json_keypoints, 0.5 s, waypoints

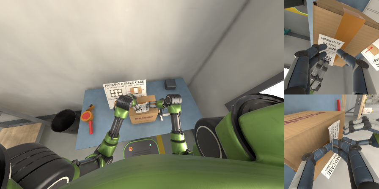R 397 -114 299, 28 78 -55, 1 57 82, 0, tips 0 -5 144, 12 6 146, -12 6 146. L 410 -29 309, -1 -37 -93, 98 16 -8, 25, tips 0 22 145, 12 -20 146, -12 -20 146. Base. Camera 98 -12 998, 51 -9 -86, -17 -99 0
{"right": {"points": [363.2, -208.2, 365.4, 397.1, -119.9, 291.0, 397.3, -108.4, 307.4], "thumb": [0.0, -5.2, 143.7], "index": [11.5, 6.4, 145.6], "middle": [-11.5, 5.7, 146.1]}, "left": {"points": [412.2, 15.3, 420.4, 432.3, -25.7, 307.2, 388.4, -32.6, 310.7], "thumb": [0.0, 21.5, 145.3], "index": [11.5, -20.3, 146.4], "middle": [-11.5, -20.0, 146.5]}, "base": [0.0, 0.0, 0.000]}

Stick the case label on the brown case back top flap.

{"right": {"points": [365.2, -208.9, 365.9, 398.0, -120.1, 291.5, 398.0, -108.6, 307.9], "thumb": [0.0, 10.4, 136.2], "index": [11.5, -13.6, 133.7], "middle": [-11.5, -15.0, 134.2]}, "left": {"points": [412.1, 7.7, 394.9, 432.1, -33.2, 281.7, 388.5, -40.1, 285.2], "thumb": [0.0, 21.1, 146.0], "index": [11.5, -20.9, 146.6], "middle": [-11.5, -20.7, 146.6]}, "base": [-0.1, 0.2, 0.000]}
